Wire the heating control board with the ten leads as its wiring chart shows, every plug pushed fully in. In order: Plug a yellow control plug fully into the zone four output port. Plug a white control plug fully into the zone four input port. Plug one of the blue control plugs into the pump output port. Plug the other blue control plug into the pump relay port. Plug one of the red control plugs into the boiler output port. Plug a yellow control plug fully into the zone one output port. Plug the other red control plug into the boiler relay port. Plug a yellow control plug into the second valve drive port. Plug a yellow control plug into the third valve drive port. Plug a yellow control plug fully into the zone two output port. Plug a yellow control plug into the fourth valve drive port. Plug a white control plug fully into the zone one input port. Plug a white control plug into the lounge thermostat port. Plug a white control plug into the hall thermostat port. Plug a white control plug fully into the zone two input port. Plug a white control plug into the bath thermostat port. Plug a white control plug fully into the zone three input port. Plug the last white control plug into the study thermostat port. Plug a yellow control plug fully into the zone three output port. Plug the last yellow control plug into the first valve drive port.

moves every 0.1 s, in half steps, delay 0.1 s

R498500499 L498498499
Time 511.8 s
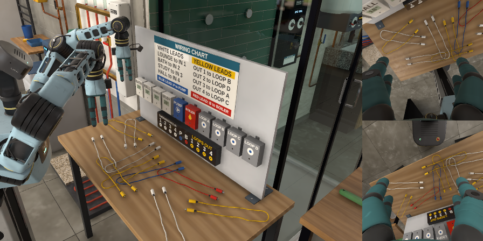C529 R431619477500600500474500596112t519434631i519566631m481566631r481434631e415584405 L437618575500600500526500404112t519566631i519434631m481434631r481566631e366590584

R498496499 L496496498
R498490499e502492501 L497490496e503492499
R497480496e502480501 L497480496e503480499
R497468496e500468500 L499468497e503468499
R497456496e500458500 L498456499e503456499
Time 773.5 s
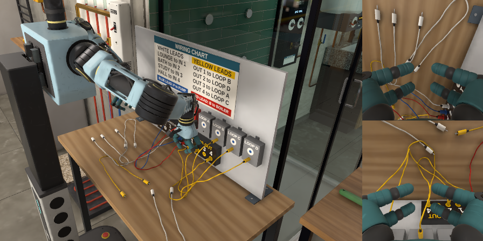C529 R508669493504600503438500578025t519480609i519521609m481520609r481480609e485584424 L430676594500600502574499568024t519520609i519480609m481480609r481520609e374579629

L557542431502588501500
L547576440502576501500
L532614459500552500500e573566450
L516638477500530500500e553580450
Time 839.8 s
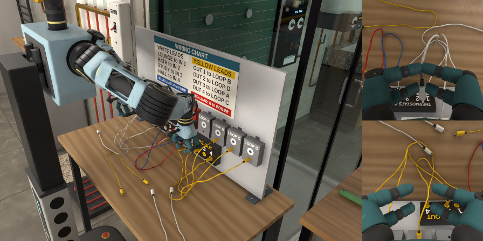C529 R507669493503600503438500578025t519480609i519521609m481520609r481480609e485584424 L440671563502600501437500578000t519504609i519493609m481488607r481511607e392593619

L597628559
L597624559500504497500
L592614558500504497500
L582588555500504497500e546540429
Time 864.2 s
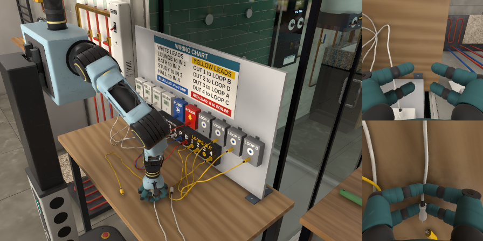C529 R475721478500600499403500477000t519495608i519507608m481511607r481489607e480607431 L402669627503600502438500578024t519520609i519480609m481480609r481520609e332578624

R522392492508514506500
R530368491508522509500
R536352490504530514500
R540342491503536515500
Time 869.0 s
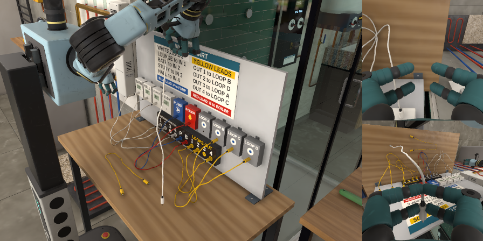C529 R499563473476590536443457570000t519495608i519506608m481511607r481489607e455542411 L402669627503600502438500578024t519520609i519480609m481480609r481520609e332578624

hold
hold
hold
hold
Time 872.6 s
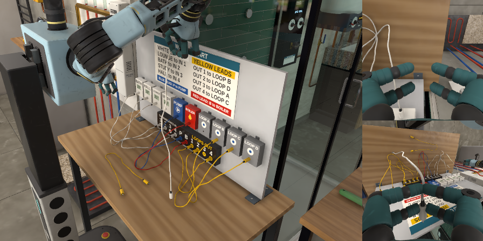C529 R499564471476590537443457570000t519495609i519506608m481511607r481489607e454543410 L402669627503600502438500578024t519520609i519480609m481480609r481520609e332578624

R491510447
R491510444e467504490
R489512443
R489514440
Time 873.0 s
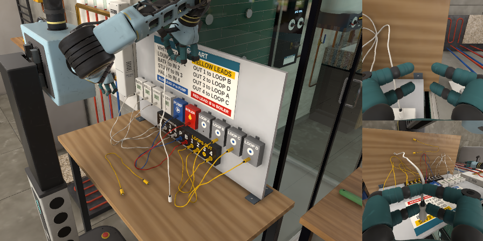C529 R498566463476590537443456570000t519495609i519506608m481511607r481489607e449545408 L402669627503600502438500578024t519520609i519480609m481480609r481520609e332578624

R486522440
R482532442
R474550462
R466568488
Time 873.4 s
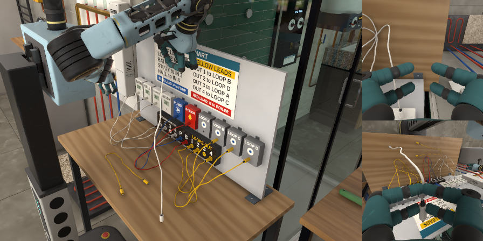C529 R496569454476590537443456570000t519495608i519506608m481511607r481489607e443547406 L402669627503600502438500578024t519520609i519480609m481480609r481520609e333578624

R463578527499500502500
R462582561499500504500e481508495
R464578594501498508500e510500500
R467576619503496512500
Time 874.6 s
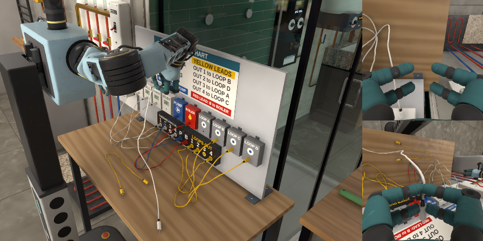C529 R482605499461586533446450567000t519495609i519506608m481511607r481489607e471559412 L402669627503600503438500578024t519520609i519480609m481480609r481520609e333578624

R463620618479504475500
R451626607477504471500
R432628592474504469500
R415628575474504469500
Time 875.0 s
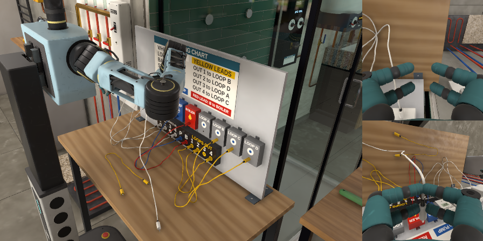C529 R477624518469592522441463572000t519495608i519506608m481511607r481489607e490585430 L402669627503600503438500578024t519520609i519480609m481480609r481520609e332578624

R397628559474504469500
R392626547475502470500
R402630547477502471500
R423636556483502474500i500482482
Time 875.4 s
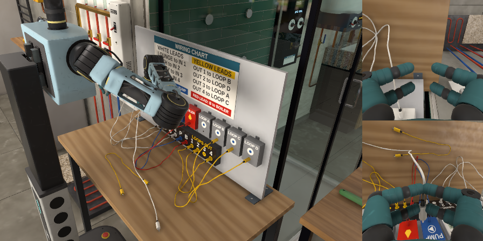C529 R463645528484598507438484577000t519495608i519506608m481511607r481489607e493604452 L402669627503600502438500578024t519520609i519480609m481480609r481520609e332578624

R459638572489502479500
R494638585495500483500
R526632592500500487500
R544630596505500491500
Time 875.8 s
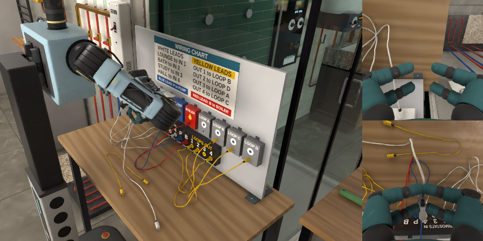C529 R455667539496600498437499578000t519495608i519506608m481511607r481489607e487616470 L402669627503600502438500578024t519520609i519480609m481480609r481520609e332578624

R555626597
R559624600507500495500
R560620598507500495500
R561612594508500493500
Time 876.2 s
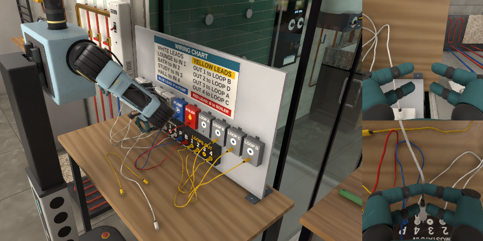C529 R463687555499600498437501578000t519495608i519506608m481511607r481489607e482620482 L402669627503600502438500578024t519520609i519480609m481480609r481520609e332578624

R560586578
R556558562
R545532540503502500500
R530516524
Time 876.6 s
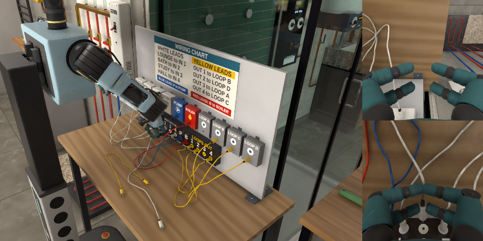C529 R472703569501600500437501578000t519495608i519506608m481511607r481489607e474621497 L402669627503600502438500578024t519520609i519480609m481480609r481520609e332578624

R517506511
hold
hold
hold
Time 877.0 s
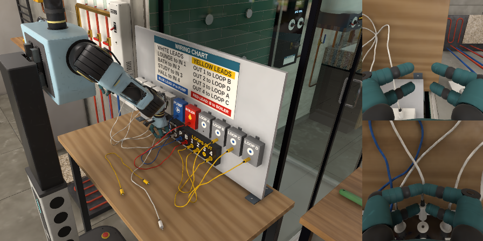C529 R476705572501600500438500578000t519495608i519506608m481511607r481489607e472620501 L402669627503600502438500578024t519520609i519480609m481480609r481520609e332578624

hold
hold
hold
R501500496
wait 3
R503498500
R506498502
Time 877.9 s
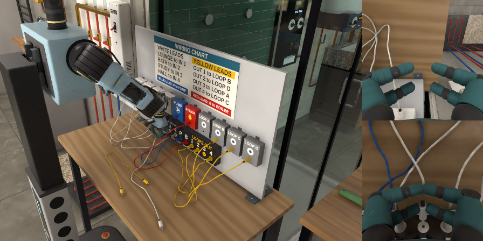C529 R476705572501600501438500578000t519495608i519506608m481511607r481489607e472620501 L402669627504600502438500578024t519520609i519480609m481480609r481520609e332578624

R506498505
R506498505
R509498505
R509498505
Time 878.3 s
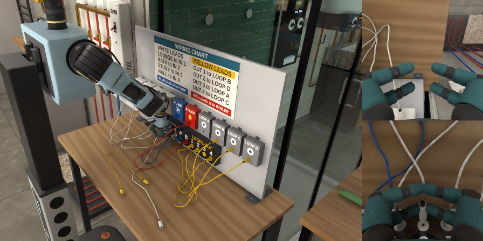C529 R477705573501600501438500578000t519495608i519506608m481511607r481489607e471619502 L402669627503600502438500578024t519520609i519480609m481480609r481520609e332578624

R511498506
R511498506
R511498506
R511498506
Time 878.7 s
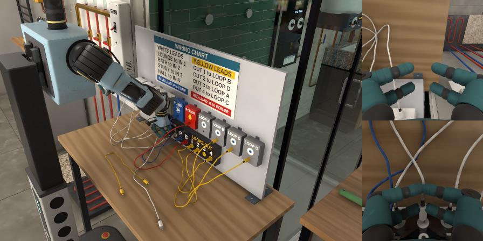C529 R479705574501600500438500578000t519495608i519506608m481511607r481489607e471619504 L402669627504600502438500578024t519520609i519480609m481480609r481520609e332578624

R514498508
R515498510
R517498511
R518498512
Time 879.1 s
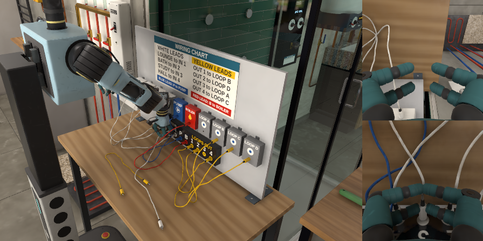C529 R480705575501600500438500578000t519495608i519506608m481511607r481489607e470618506 L402669627504600502438500578024t519520609i519480609m481480609r481520609e333578624

R518498509
hold
R504498501
R499498494
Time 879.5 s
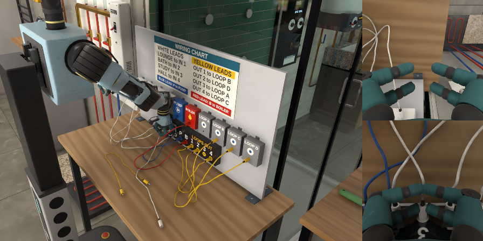C529 R481704576501600501438500578000t519495608i519506608m481511607r481489607e469617508 L401669627504600503438500578024t519520609i519480609m481480609r481520609e333578624

hold
R499500494
hold
hold
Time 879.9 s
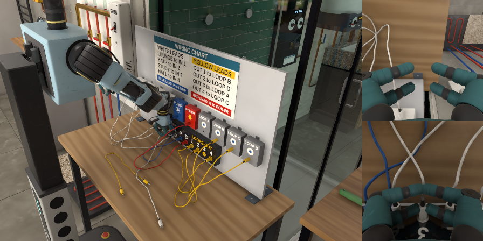C529 R481704576501600501438500578000t519495608i519506608m481511607r481489607e470617507 L402669627503600502438500578024t519520609i519480609m481480609r481520609e333578624

hold
hold
Rt500510491i500484485m500484487r500516487
Rt500501496i500495493m500493494r500507494
Rt500489500i500508499m500504500r500496500
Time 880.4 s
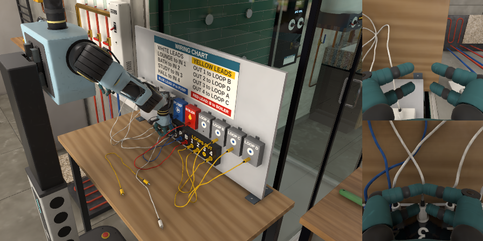C529 R481704576501600501438500578000t519495608i519506608m481511608r481489607e470617507 L402669627504600502438500578024t519520609i519480609m481480609r481520609e332578624

Rt500486501i500514501m500508502r500491502
Rt500485502i500515503m500509502r500491502
Rt500493501i500509502r500492502
Rm500503500r500494501
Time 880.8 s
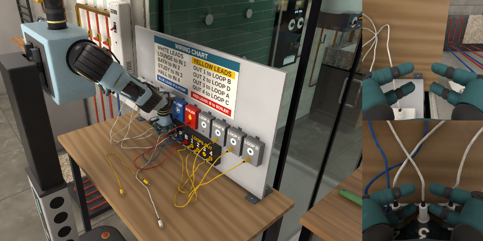C529 R481704576501600501438500578022t519480609i519519609m481519609r481481609e470617507 L402669627503600502438500578024t519520609i519480609m481480609r481520609e332578624

hold
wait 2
R497496495
R493488492501500498500r500499501
R485474483502504497500
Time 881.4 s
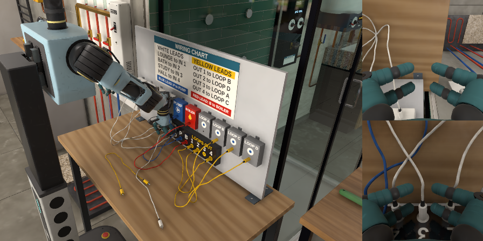C529 R481704576501600500438500578025t519480609i519520609m481520609r481478609e470617506 L402669627504600502438500578024t519520609i519480609m481480609r481520609e332578624

R474456469505512497500r500501501e543506442
R467450438504530498500r500502500
R467458403503552500500m500499500r500503499
R475476368502568501500
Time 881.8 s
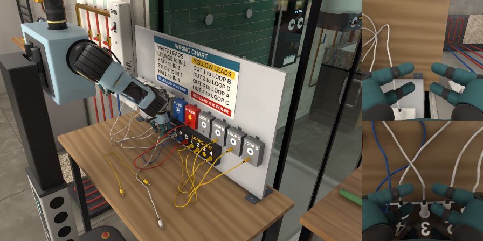C529 R478699573503600503442500582025t519480609i519520609m481521609r481478610e475619498 L402669627504600502438500578024t519520609i519480609m481480609r481520609e332578624

R489488346500574503500
R502496333499576504500
R508498328499574504500
R511502328499572504500
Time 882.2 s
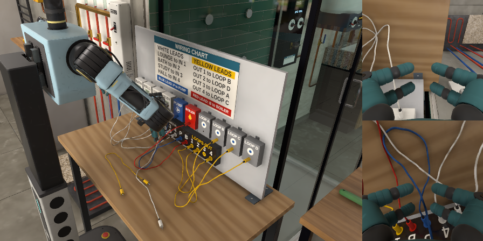C529 R475696551504600503476498597025t519480609i519520609m481520609r481480609e481622475 L402669627504600502438500578024t519520609i519480609m481480609r481520609e332578624

R511502328499572504500
R511502328499572504500
R513500326499572504500
R513500326499572504500e494418365
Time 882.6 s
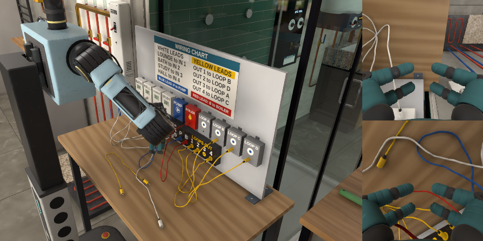C529 R477696524502600502516498599025t519480609i519520609m481520609r481480609e482618450 L402669627504600502438500578024t519520609i519480609m481480609r481520609e332578624

R513502326500572503500e494402378
R511502328500570503500
R510500329499570504500
R512500331499570504500
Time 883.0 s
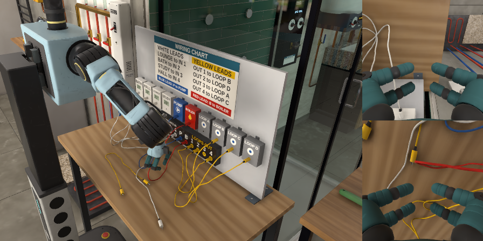C529 R479696497501600502553498585025t519480609i519520609m481520609r481480609e480604429 L402669627503600502438500578024t519520609i519480609m481480609r481520609e332578624

R512500331499570504500
R512504331500570503500
R512510331500570503500
R509530354500560503500
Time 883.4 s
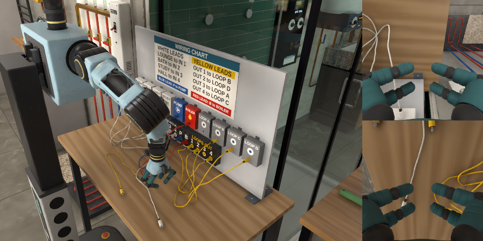C529 R481697470500600502581499558025t519480609i519520609m481520609r481480609e479584418 L402669627503600502438500578024t519520609i519480609m481480609r481520609e332578624

R506558393499544502500
R502574436499526502500
R499568469
R497548488
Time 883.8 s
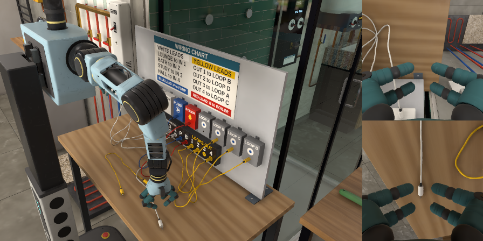C529 R482704451499600502594500534025t519480609i519520609m481520609r481480609e479580417 L402669627503600502438500578024t519520609i519480609m481480609r481520609e333578624

hold
R498510499
hold
hold
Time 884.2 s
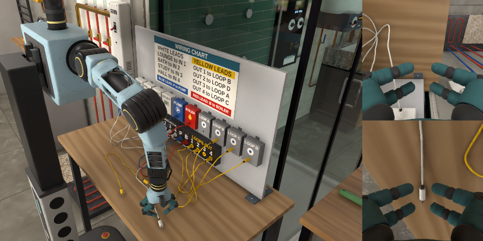C529 R482710449499600502595501532025t519480609i519520609m481520609r481480609e478585417 L402669627503600502438500578024t519520609i519480609m481480609r481520609e333578624

hold
hold
hold
R499500502
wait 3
R497506500
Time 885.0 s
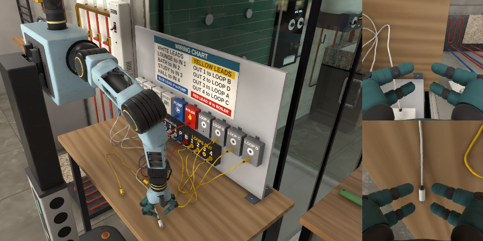C529 R482710449499600502595501532025t519480609i519520609m481520609r481480609e478586417 L402669627503600502438500578024t519520609i519480609m481480609r481520609e333578624

R496516502
R495534503501500498500
R492546504
R492552504
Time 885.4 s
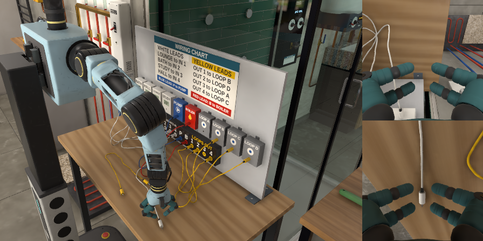C529 R482714450499600502595500532025t519480609i519520609m481520609r481480609e477588418 L402669627503600502438500578024t519520609i519480609m481480609r481520609e333578624

R496548502
R497536500
R500524500
R498514499
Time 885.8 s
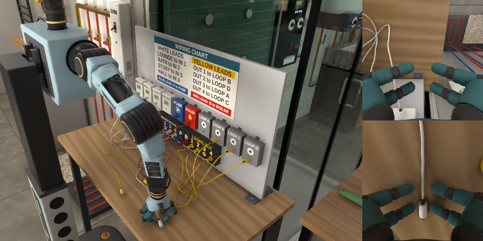C529 R482721450499600502595500532025t519480609i519520609m481520609r481480609e476595419 L402669627503600502438500578024t519520609i519480609m481480609r481520609e333578624

hold
Rm500501501
Rr500499501
hold
Ri500499500
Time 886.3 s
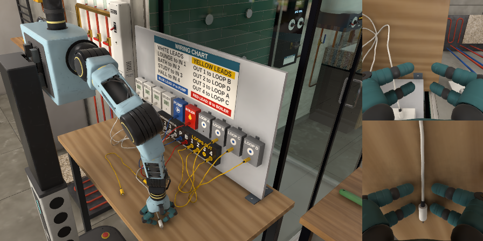C529 R482722450500600502595500532025t519480609i519520609m481519608r481481608e475597420 L402669627503600502438500578024t519520609i519480609m481480609r481520609e333578624

Rt500505500i500495500m500496501r500504501
hold
Rt500505500i500495500m500496501r500504501
Rt500505500i500495500m500496501r500504501
Rt500505500i500495500m500496501r500504501
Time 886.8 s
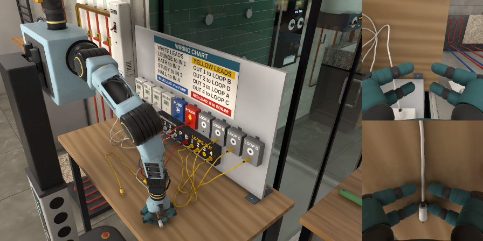C529 R482722450500600502595500532014t519485609i519515609m481516608r481484608e475597420 L402669627503600502438500578024t519520609i519480609m481480609r481520609e333578624

R498502499t500505500i500495500m500496501r500504501
Rt500505500i500495500m500501501r500499501
Rt500505500i500495500
Rt500505500i500495500
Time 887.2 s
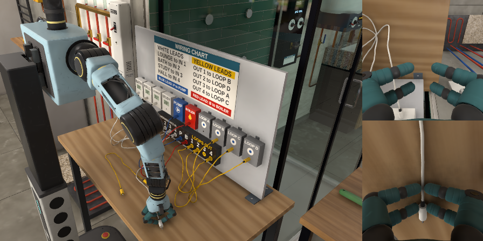C529 R482722450500600502595500532002t519492609i519510609m481513608r481487608e475597420 L402669627503600502438500578024t519520609i519480609m481480609r481520609e333578624

Rt500505500i500495500
Rt500505500i500495500
Rt500502498i500496498m500497499r500503499
Rt500508493i500488490m500488492r500512492
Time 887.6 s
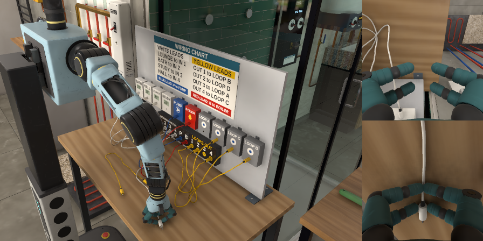C529 R482722450500600502595500532000t519494610i519508610m481514609r481486609e475597419 L402669627503600502438500578024t519520609i519480609m481480609r481520609e333578624

Rt500512488i500481482m500481485r500519485
Rt500513487i500480480m500481483r500519483
Rt500513488i500481481m500482484r500518484
Ri500481482r500518485
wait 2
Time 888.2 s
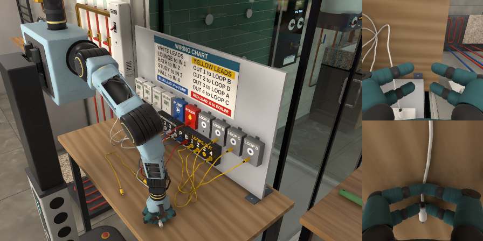C529 R482722450499600502595500532000t519495608i519506608m481511607r481489607e475597420 L402669627503600502438500578024t519520609i519480609m481480609r481520609e333578624

hold
R498488499498500499500
R498470499496500499500
R500438503492498497500
R503406512490496497500
R507378533491490495500
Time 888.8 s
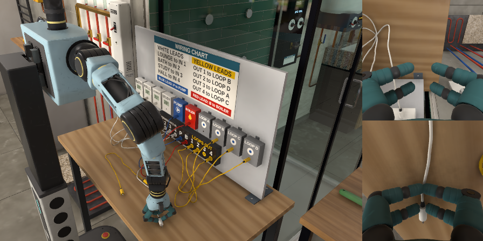C529 R482718450500600500595500532000t519495608i519506608m481511607r481489607e476594419 L402669627503600502438500578024t519520609i519480609m481480609r481520609e333578624

R509362556494482498500
R512356576498474499500
R508360590499468502500
R500382612499456502500
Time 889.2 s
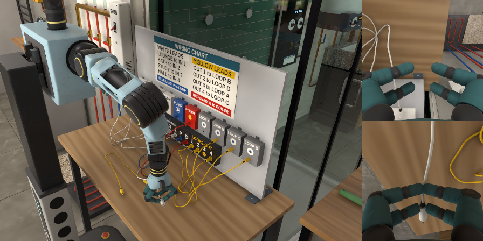C529 R484698457503600497592499539000t519495608i519506608m481511607r481489607e479579417 L402669627503600502438500578024t519520609i519480609m481480609r481520609e333578624

R488410634499444502500
R479442652500432500500
R471464663500424500500
R468478669500420500500e514652570
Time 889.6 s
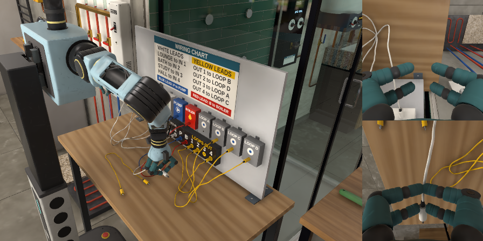C529 R483682477503600497578500563000t519495608i519506609m481511607r481489607e480580418 L402669627503600502438500578024t519520609i519480609m481480609r481520609e333578624

R467482670500420500500
R467484670500420500500
R467484670501420498500
R467484670501420498500
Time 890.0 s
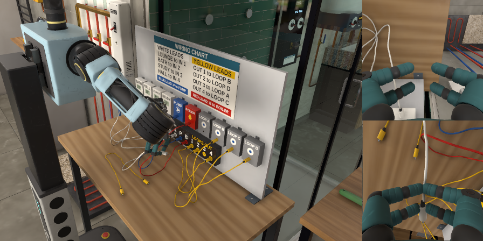C529 R478679504504600498544500590000t519495608i519506609m481511607r481489607e482604431 L402669627503600503438500578024t519520609i519480609m481480609r481520609e332578624

R466482669501420498500
R466482669500420500500
R466482669502420501500
R467484668502422501500
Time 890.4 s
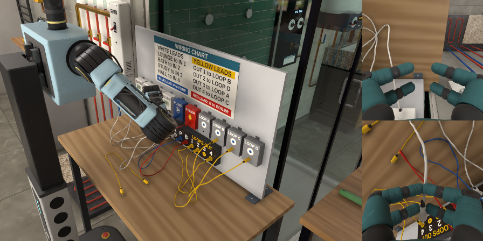C529 R473677531504600499501501600000t519495608i519506609m481511607r481489607e484618456 L402669627503600503438500578024t519520609i519480609m481480609r481520609e332578624

R467484668502422501500
R469484664502424501500
R475486657502428501500
R496494627503446502500
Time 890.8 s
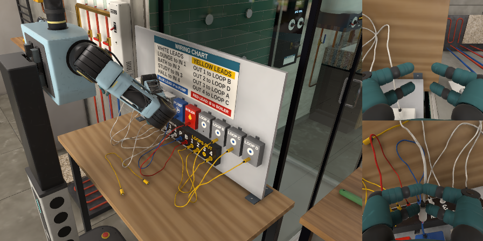C529 R468675558503600500459501591000t519495608i519506608m481511607r481489607e483619483 L402669627503600502438500578024t519520609i519480609m481480609r481520609e332578624

R516502592503466502500i500482482
R526506554
R526506528502496501500
R517504511
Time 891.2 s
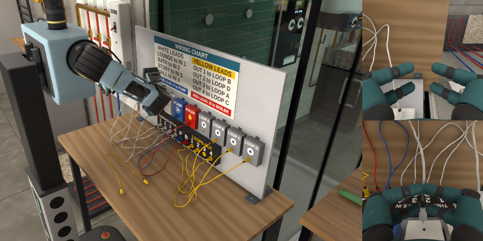C529 R469674576502600500438501578000t519495608i519506608m481511607r481489607e479615500 L402669627503600502438500578024t519520609i519480609m481480609r481520609e332578624

hold
hold
hold
hold
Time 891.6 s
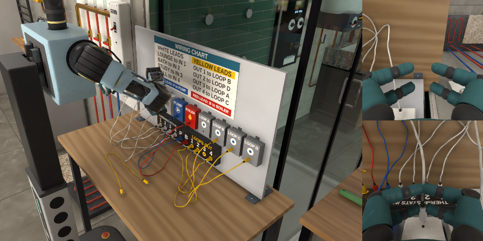C529 R471675578501600500438500578000t519495608i519506608m481511607r481489607e478614502 L402669627503600502438500578024t519520609i519480609m481480609r481520609e332578624

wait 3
R501500496
hold
hold
R501498496
hold
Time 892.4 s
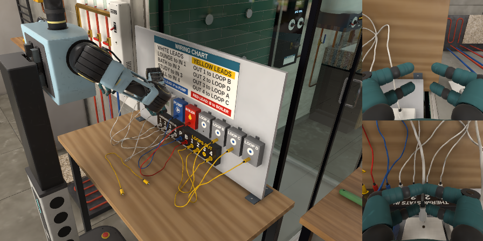C529 R471675578501600501438500579000t519495608i519506608m481511607r481489607e478614501 L402669627504600502438500578024t519520609i519480609m481480609r481520609e332578624

R503498500502500501500
R505498504
R506500505
R508500506
R509498505
